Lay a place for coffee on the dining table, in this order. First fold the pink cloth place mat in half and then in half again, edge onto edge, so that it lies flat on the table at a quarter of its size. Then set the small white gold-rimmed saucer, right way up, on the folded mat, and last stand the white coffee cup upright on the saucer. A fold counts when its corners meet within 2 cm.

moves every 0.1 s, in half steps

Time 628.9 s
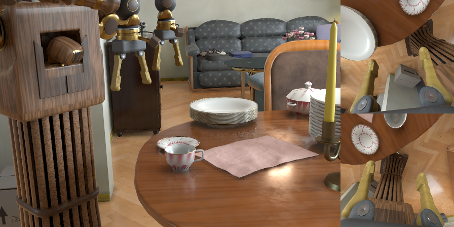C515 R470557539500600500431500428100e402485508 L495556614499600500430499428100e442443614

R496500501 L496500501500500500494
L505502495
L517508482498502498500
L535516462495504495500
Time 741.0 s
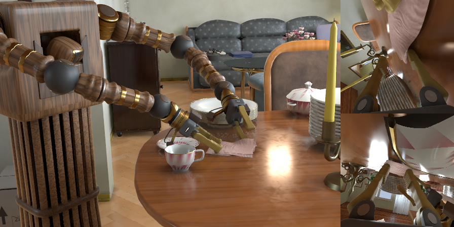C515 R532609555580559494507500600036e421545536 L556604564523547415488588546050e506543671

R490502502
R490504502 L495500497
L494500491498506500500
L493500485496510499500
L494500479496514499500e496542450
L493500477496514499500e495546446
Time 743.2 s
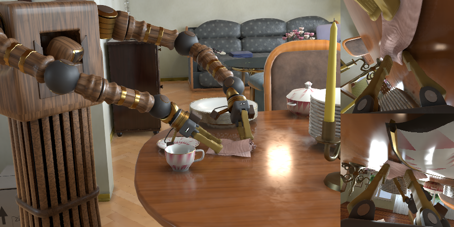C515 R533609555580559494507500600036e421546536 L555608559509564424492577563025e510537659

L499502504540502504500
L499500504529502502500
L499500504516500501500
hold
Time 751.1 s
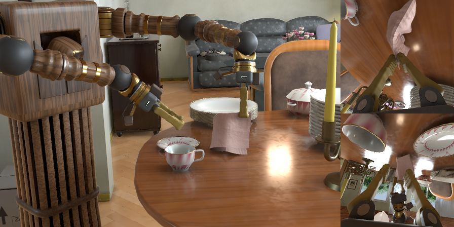C515 R503586544577564502498500600036e402526501 L550586552494596474520527594002e513522634

R493498524500500478500 L495468505
R489498537501500465500 L495452507502496500500
R489498545501500457500 L494444511504492499500
R490500551500500451500 L494444520512484498500
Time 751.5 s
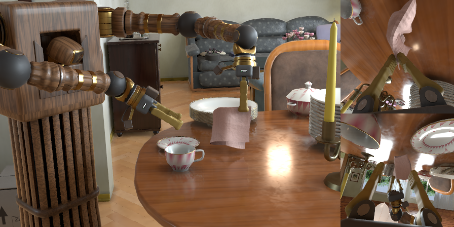C515 R503586548585553502498500600060e399536501 L550580553494596474518527595002e513519635

R492502553500500449500e477586519 L494448530518476498500e492482463
R495506554500500449500e466626544 L493454536524470497500
R497506556500500449500 L494460540526466499500
R497510554501500455500 L493466538526468499500
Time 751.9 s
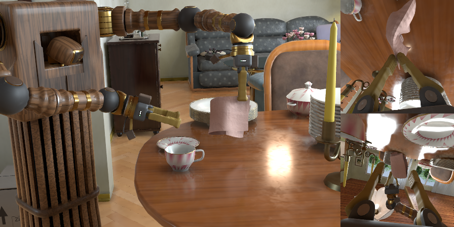C515 R502587556596529502498500600060e395554506 L550573557498599484505516599002e513515636

R495508544500500459500 L492470532522472498500
R496506529500500471500 L493482524
R496504519 L495488513508490498500
hold
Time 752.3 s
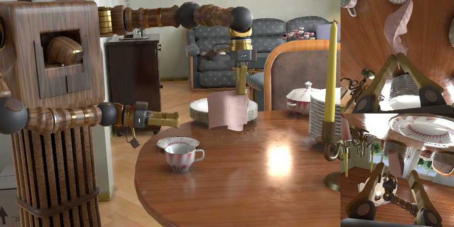C515 R502588561599513502498500600060e390566513 L550570561500600492494508600002e513511635

hold
hold
hold
hold
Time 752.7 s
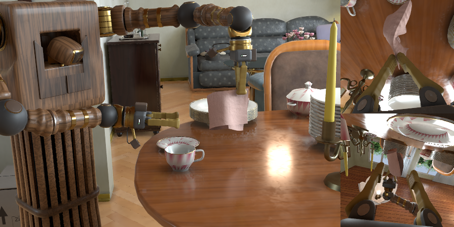C515 R502588562599511502498500600060e390567513 L550569561500600494493506600002e513511635

hold
R498496500
hold
R498494500
hold
R498496502
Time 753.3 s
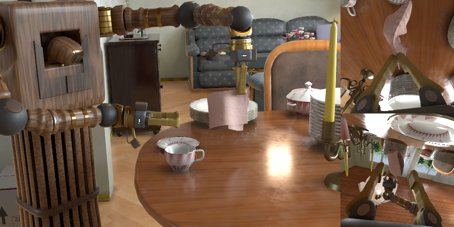C515 R502588561599511502498500600060e390567513 L550569561500600493493507600002e513511635

L495498505
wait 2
L494498509500490500500
L493498514500482500500
L492498520500474500500
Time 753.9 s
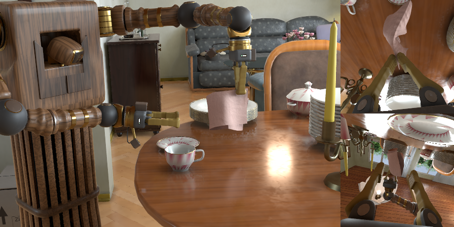C515 R502588561599511502498500600060e390567513 L549570562501600493488507599002e513511636

R500498502 L491498524500470500500
R507494496494504499500 L491498524500468500500
R518490490487508497500 L491498524500466500500
R528486486482512493500 L491498524500466500500
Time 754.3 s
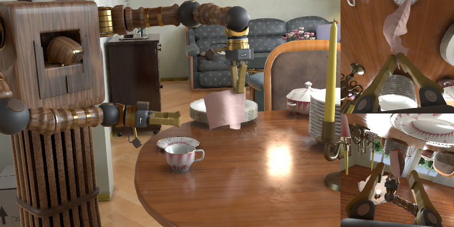C515 R504587560600510499500504600060e391566514 L549569565502600493471507596002e513510640

R531484483480514494500 L491500524500466502500
R533482483480514492500 L491498524500466502500e498512488
R533482481480516494500 L491498524500466500500e500516488
R531484481480514494500 L491498524500468500500e500514488
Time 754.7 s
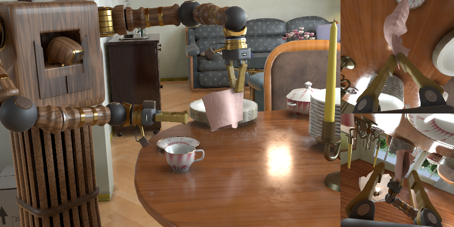C515 R509585557599506491508514599060e395566517 L548569568503600494455507589002e514510643

R529484484480514494500 L490500520500472500500
R520488490 L493498516
L494498509500490500500
hold
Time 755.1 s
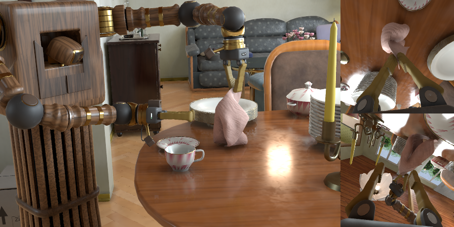C515 R513584556599503486513520597060e399565519 L547570570503600494446507584002e514511646

hold
hold
hold
hold
